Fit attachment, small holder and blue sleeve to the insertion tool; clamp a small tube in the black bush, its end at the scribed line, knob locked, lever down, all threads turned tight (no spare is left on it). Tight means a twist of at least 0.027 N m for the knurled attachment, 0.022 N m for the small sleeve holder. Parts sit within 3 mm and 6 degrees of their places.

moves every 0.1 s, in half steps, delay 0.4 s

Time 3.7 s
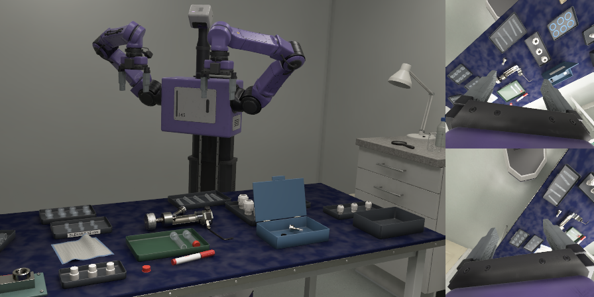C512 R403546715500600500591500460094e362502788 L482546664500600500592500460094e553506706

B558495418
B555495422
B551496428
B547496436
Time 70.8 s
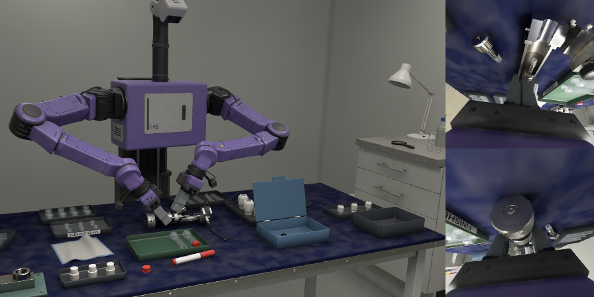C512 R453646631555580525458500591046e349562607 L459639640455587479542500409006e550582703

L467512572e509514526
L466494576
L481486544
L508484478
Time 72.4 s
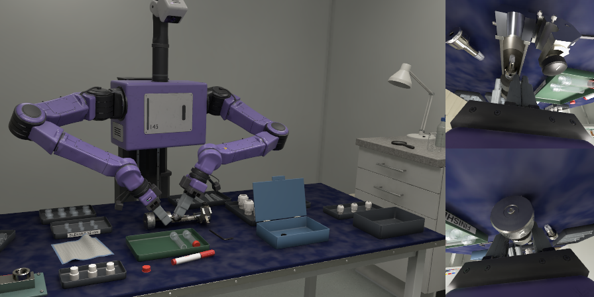C512 R453646632555580525457500590046e349562607 L463641631455587477542498409005e548582701

R503500490518502507500 L496494507
R505500488526502512500 L499482507
R506500487528504513500 L502470507
R505500488526504512500 L510456513e515478507
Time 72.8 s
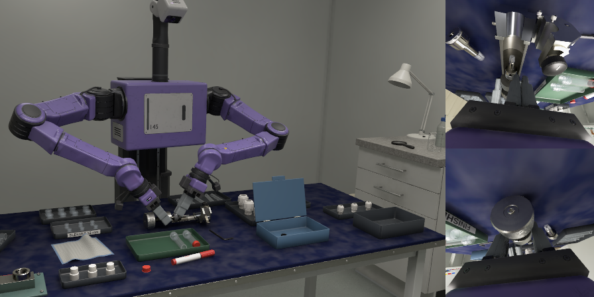C512 R452646632555580526457500590046e349562607 L463640631455586477542498409005e548582701

R504498493522504511514 L522448524501502498518e523472520
L541454551502504494500e536470544
L565466572502506491500e544468569
R501500498502500501500 L591482584505508488500e550466593
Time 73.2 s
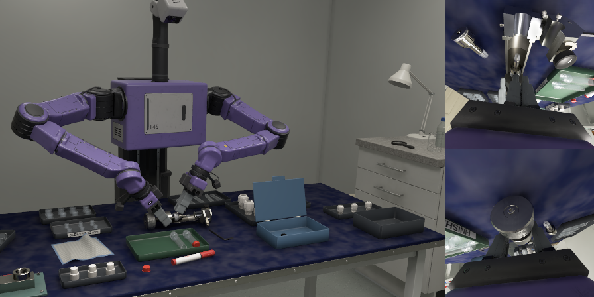C512 R453646631550578538458483589046e353562605 L463637632454586478542499409006e549580701

R500498500 L611492585505510485500e548464607
R494488495 L626498577505510485500e541462615
R486476488 L633500569505512485500e533462615
R483456480 L638502566505512485500e524460616
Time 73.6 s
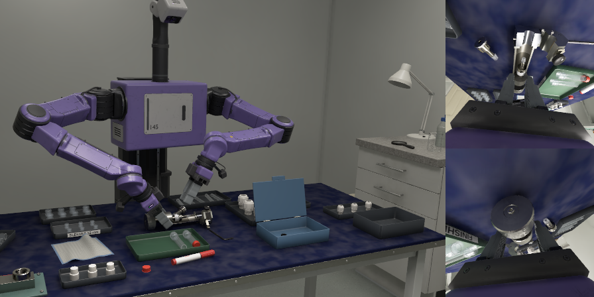C512 R453646630548577542460476588060e354562605 L471630642457588480539499408024e556575710

R487440478502498501477 L640500565505512485500e514464612
R519432490503492505500 L642502564506510484500e507466609
R557432504503484508500 L642500562506510484500
R598436521504480511500 L644502563506510484500
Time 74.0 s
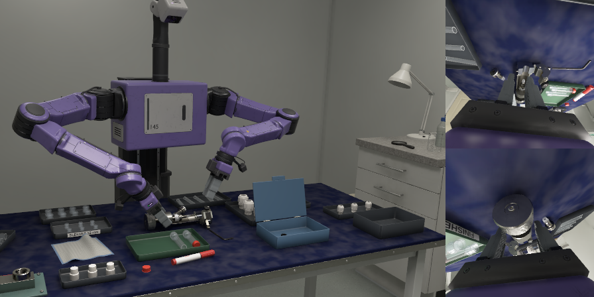C512 R452643628548577543459476588060e352561606 L492630653463592484534498406024e562569728

R619442531504476514500e643478444 L641502566505512485500
R630444536505476515500e661478451 L631502578505510485500
R632444540505476515500e671480467 L615500593505510485500
R633442538505476515500e673478483 L600500610505510485500
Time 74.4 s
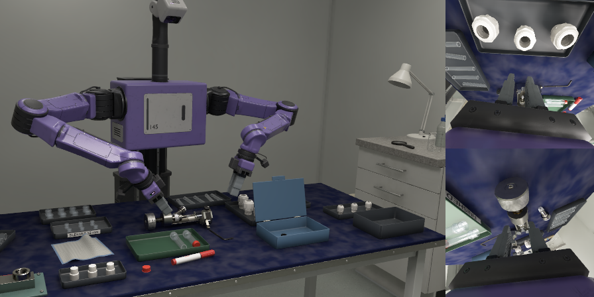C512 R458632628542578547455473585037e357557603 L514630663470595489528497404024e563564745

R632442540504476514500e667480499 L590500619503510487500
R632442537505476512500 L585500626503508487500
R632442540505476512500 L582500629503508487500
R631442538507476514500 L582500629503508487500
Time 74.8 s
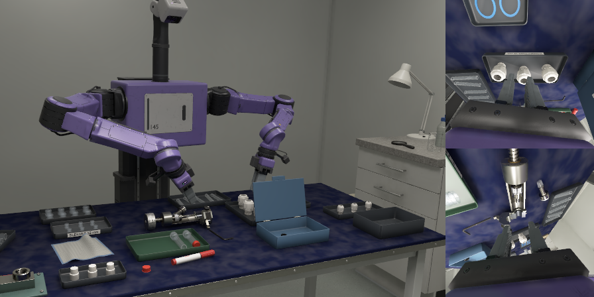C512 R478623633528579554446467578037e383553596 L533630676477597492523497403024e559558762

R626444537505476512500 L582500629505510488500
R607452532504480511500 L582500629505510488500e424464580
R581462525502486507500 L581500630505508488500
R548478515502492504500 L578500630503508487500
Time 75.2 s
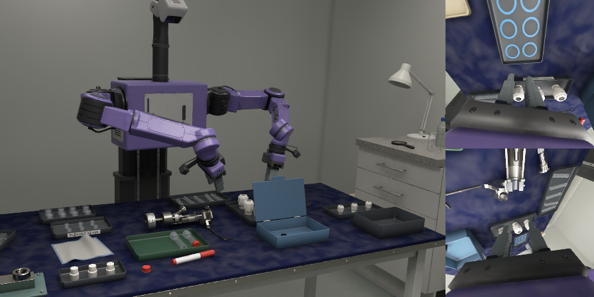C512 R499614639514579559439460569037e410551600 L547630696484598494518497402024e549553780

L569500628503508487500
L546502627505510485500
L521506623505510485500
L498510607506508487500
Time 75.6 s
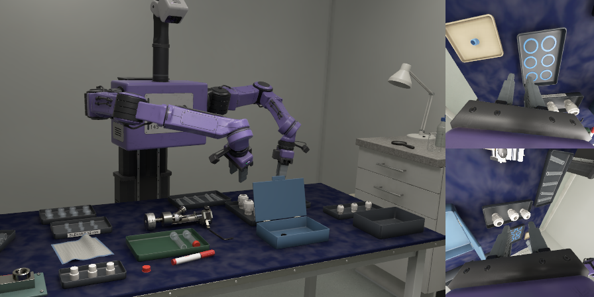C512 R514607644504579562435455562037e429550609 L560630717490599496513498401024e536547792

L485510582503506490500
L484506549502504494500
hold
hold
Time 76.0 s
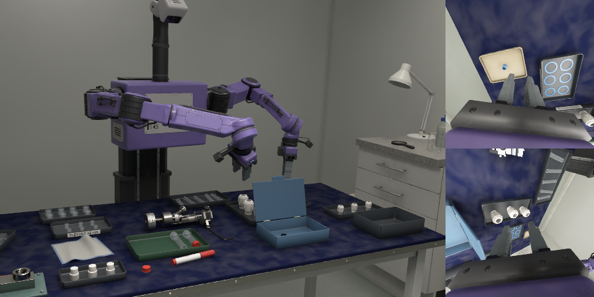C512 R515607644503578562435455561037e430550610 L566631737497600499508499400024e522545801

hold
hold
hold
L497518500
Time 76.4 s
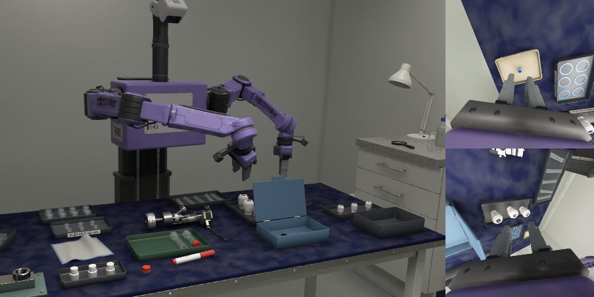C512 R515607644504578562435455561037e430550610 L564632743500600499506499400024e516543803

L498538499
L498560499
L498568499
L498564499
L497554500501500498500
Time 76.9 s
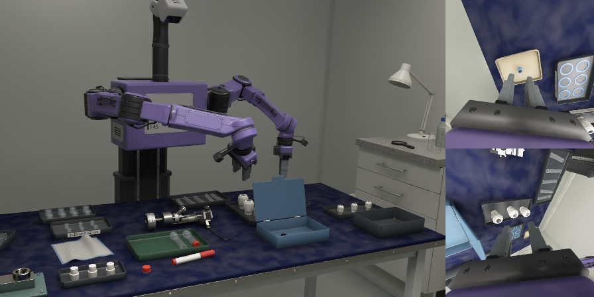C512 R515607644504578562435455561037e430550610 L564633743500600500506500400024e517544803

L498538499
L500526500
hold
L500506500
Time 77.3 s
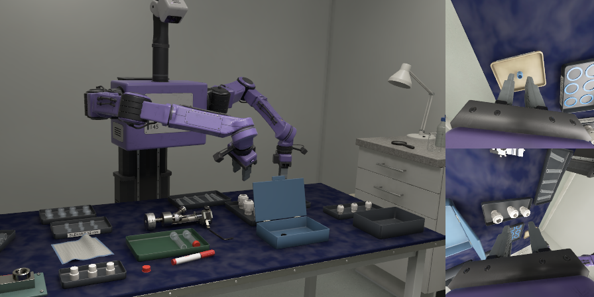C512 R515607644504579562435455561037e430550610 L564643743499600500506500400024e521546801

hold
hold
hold
L500498500500500500485
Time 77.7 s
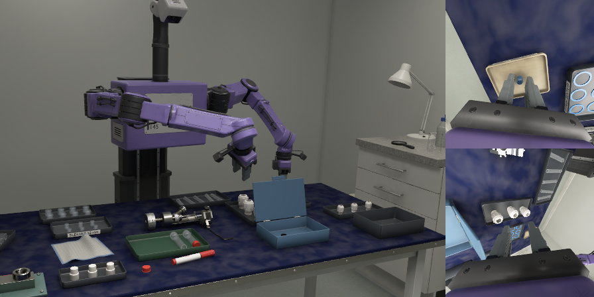C512 R515607644504578562435455561037e430550610 L564647743500600500506500400024e523547801

hold
hold
hold
hold
hold
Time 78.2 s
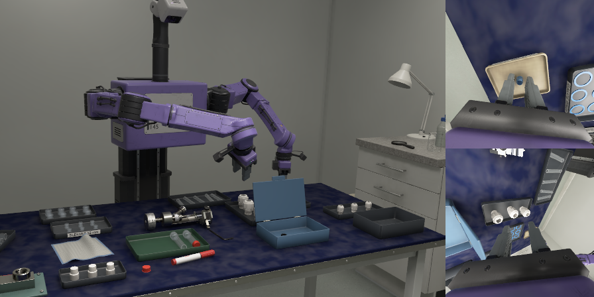C512 R515607644504578562435455561037e430550610 L564648743500600500506500400013e523547801

R498500499500500500490 L500488500
R495500496 L498472499
R491502495 L500446494499502502500
R485504493e485506490 L500428487497502503500
R482504493 L505424460489506509500
R481504494 L507430430484510515500
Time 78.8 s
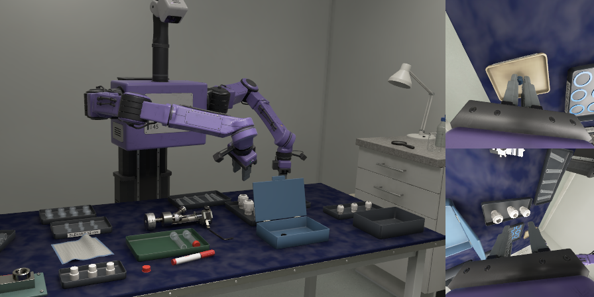C512 R515607644504578562435455561027e430550610 L564647743500600500506500400012e522547801

R482504493 L499446399476514522500
R484506494 L485460379472516526500
R485506493 L462474370469516526500
R482506493 L443480367469516526500
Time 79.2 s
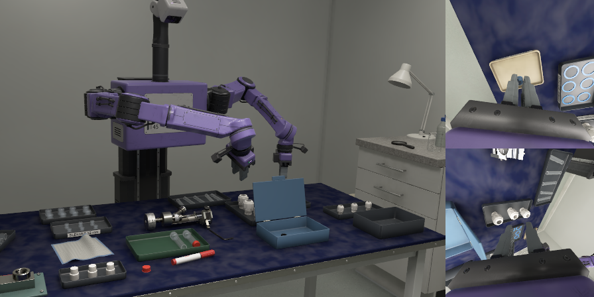C512 R513607643504579562435455561027e428550608 L564636740498600498504498400012e521545801

R482504493 L431484369469516526500
R482504493 L425486370469516526500
R482504493 L424486371471516528500
R482506493 L422486373469516526500
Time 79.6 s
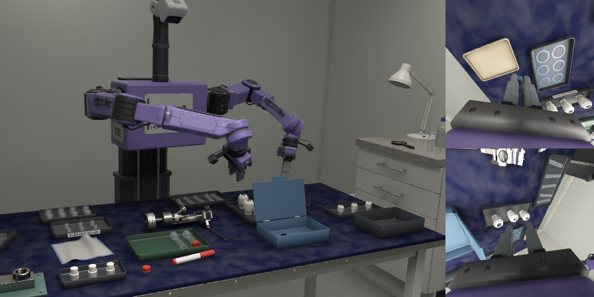C512 R511608642504579562435455561027e425550607 L561630721484597484497483401012e530549797

R482506493 L417484376469516526500
R482504493 L408484384469516526500
R482504493 L400484390469514526500
R482504493 L394484396471514528500
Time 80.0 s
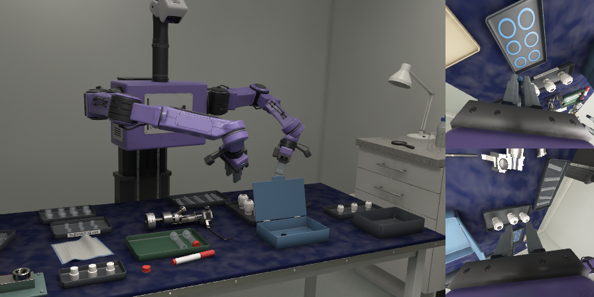C512 R508609641504579562435455561027e423550605 L550628700468590471492467406012e540553790

R482506493 L392482399469514526500
R482504493 L392482399469516526500
R482504493 L392482399469516526500
R482504493 L396482397469516526500
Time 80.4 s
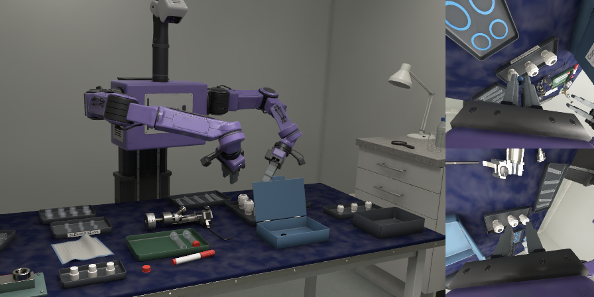C512 R505610640504578562435455561027e420550604 L535625682452579461490451414012e548556780

R484506491 L401482394469516526500
R482506493 L411482395469514526500e537530387
R484510497 L429484407475512523500
R485516503 L449488427480508517500
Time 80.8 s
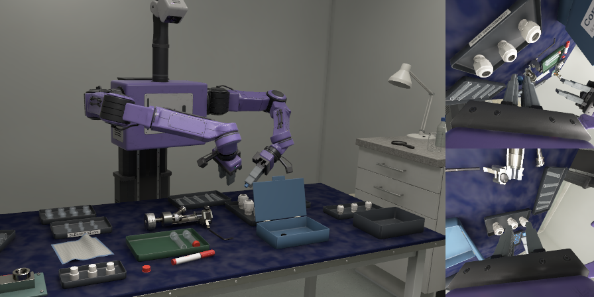C512 R502611639504578562435455561027e418550603 L518622665438564454491436424012e557558767

R488526514e495518496 L470492455488504511500
R490538523e497524497
R494542529 L495498493497500503500
R496542529
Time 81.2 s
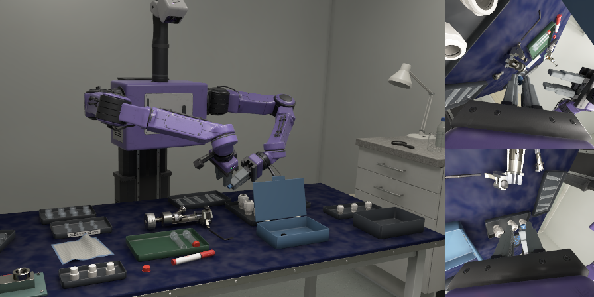C512 R500612637504579562435455561027e415550602 L504619649426547452495425435012e562562750

R499530523 L500500500
R500522516500500500490
R501510508
R502504504
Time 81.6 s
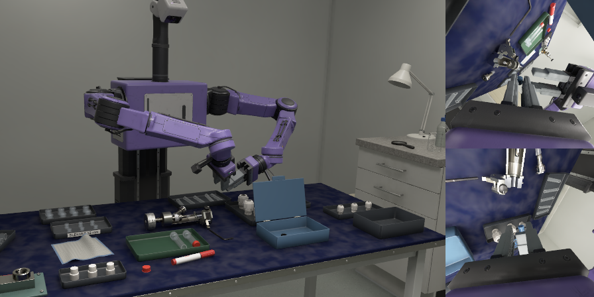C512 R498618641504578562435455561027e415554601 L502619645424542451497422438012e562563748

R505498504
R507496504
R507496504
hold
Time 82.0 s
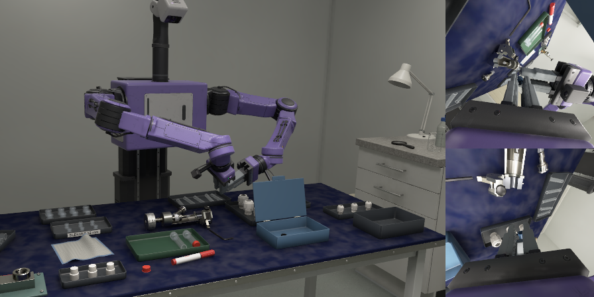C512 R498621643504578562435455561017e416555602 L502619645424542451497422438012e562563748

R502498501
hold
R500500500500500500493
hold
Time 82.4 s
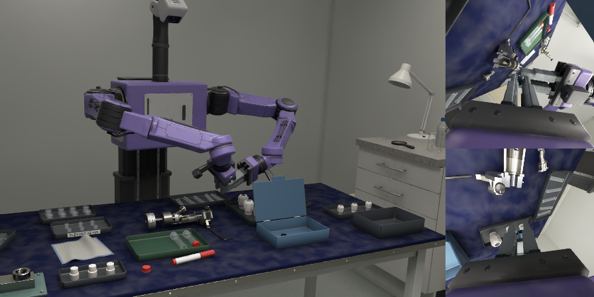C512 R499621644503578562435455561017e417555602 L502619645424542451497422438012e562563748

hold
R500500500
hold
hold
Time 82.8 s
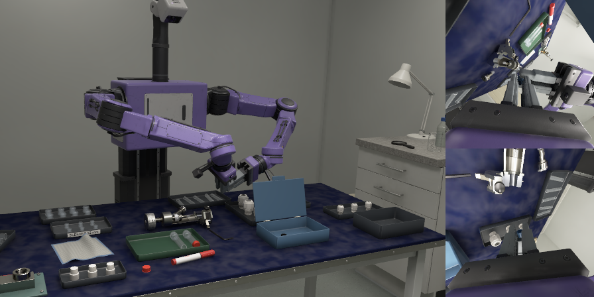C512 R499621644503578562435455561014e417555602 L502619645424542451497422438012e562563748

L497500500500500500512
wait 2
L500500500
R494502498497500500500 L507496504
R485508493496502502500 L519490511
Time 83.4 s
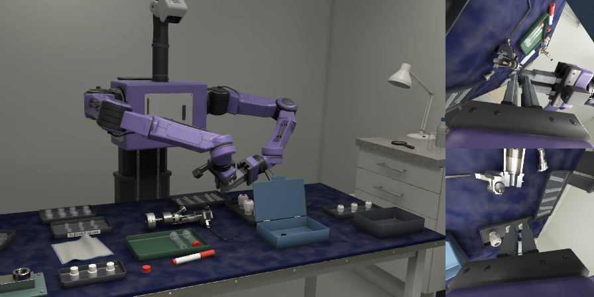C512 R499621644503578562435455561013e417555602 L502619645424542451497422438025e562563748

R469516490490504505500 L528482516507496498500
R454526486482508508500 L530478518514490496500
R441532489474512515500e469470490 L519478511524484494500
R435534489467514517500 L504484501532480493500
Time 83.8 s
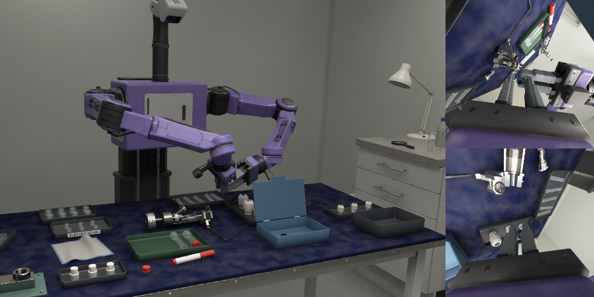C512 R499621644503579561435455562013e416554602 L503618646424542451497422438024e562563748

R434534491466516518500 L491488492539476491500
R435532489465516520500 L483492486542474491500
R435532489465516520500 L484496481542472491500
R435532489465516520500 L484498479542470491500
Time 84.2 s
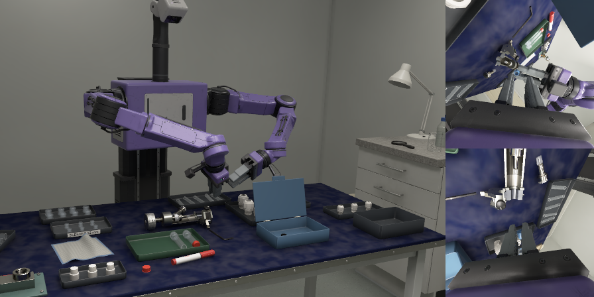C512 R491626642502586551442459570013e412550600 L506615648429549450500429430024e562559753

R441528492467514517500e505458510 L484498479543470490500
R451524492473512513500 L483498480543472490500
R467516495482508508500 L479502485545472491500
R481510497490504505500 L475508489543472492500
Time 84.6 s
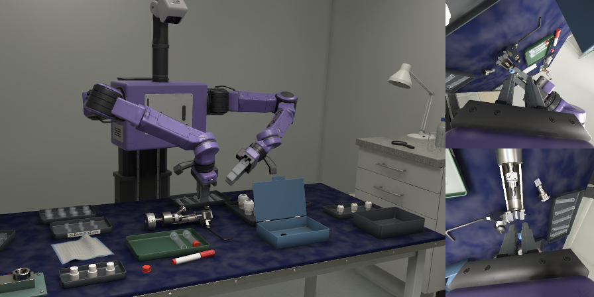C512 R480631640496594534452468582013e410542601 L504614645438563453508446416024e563555747

L472526499543470492500
L468546509543470490500e491466421
L466568518543472490500e488474416
L464582524542472491500e483482412
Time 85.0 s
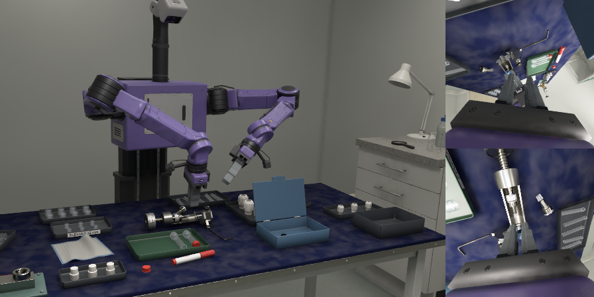C512 R474634639492597523459476588013e411538602 L501614643448577462519467408024e563547736

L466580524538474493500e479486414
L472568521532480493500e482492429
L480546514521486494500
hold
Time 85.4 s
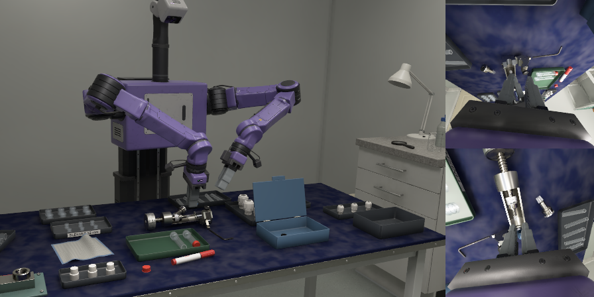C512 R474634639491597522459476588013e411537602 L495623645458587474533487406024e562542723

L496510505
hold
hold
hold
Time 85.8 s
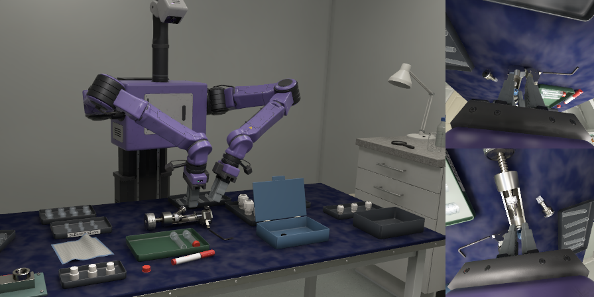C512 R474634639491597522459476588013e411538602 L492632647463591483541500409024e559541713

R497512500
R497526500
R494542500
R494548500
R494544500
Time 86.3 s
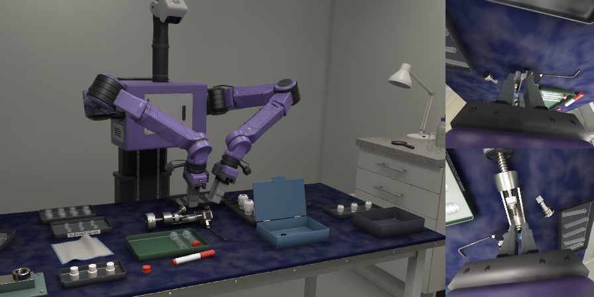C512 R474634639491597522459476588013e411538602 L492633647463591483541500409024e559541713

R496534499
R496524499
R496516499
R494508500
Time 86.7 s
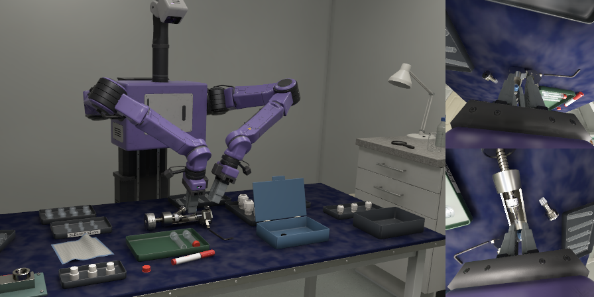C512 R473641639491597522459476588013e413541602 L492633647463591483541500409024e559541713

R493502502
R494498500e493504496
R498496496
R501500493
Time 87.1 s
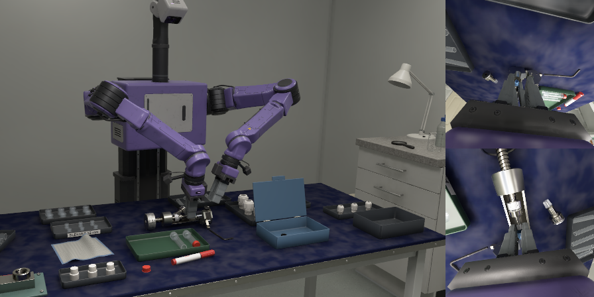C512 R472645639491597522459476588013e413543601 L492633647463591483541500409024e559541713

hold
R501506496
R499506502
R497504503
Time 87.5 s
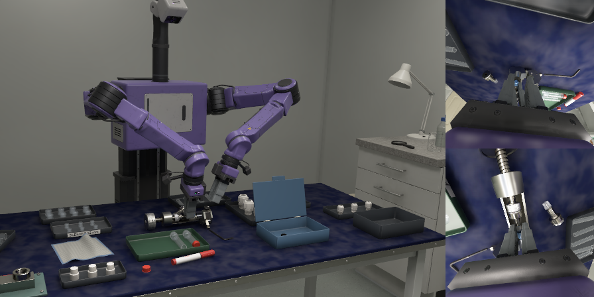C512 R472644639492597522459476588013e412543601 L491633647463591483541500409024e559541713

R496500505
R497496503
R499494502
R498494499
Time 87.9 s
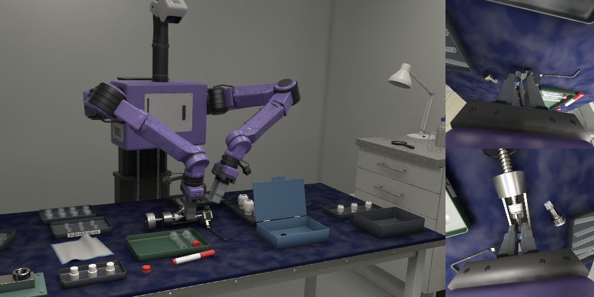C512 R472645639491597522459476588013e412544601 L492633647463591483541500409024e559541713

R501498496
R501502496
hold
R500504500
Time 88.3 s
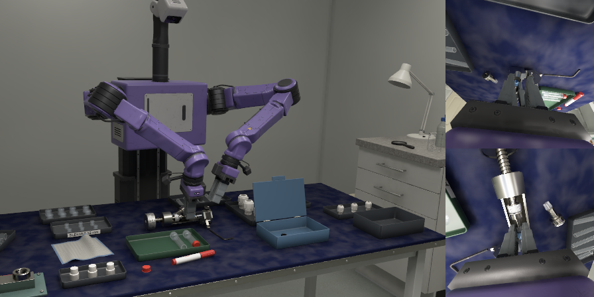C512 R471644639491597522459476588013e412543601 L492633647463591483541500409024e559541713

R499504502
R496502502
R496500499
R494500498
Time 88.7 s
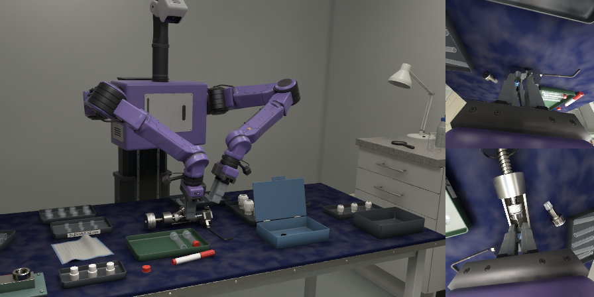C512 R471645638491597522459476588013e412543601 L492633647463591483541500409024e559541713

hold
hold
hold
hold
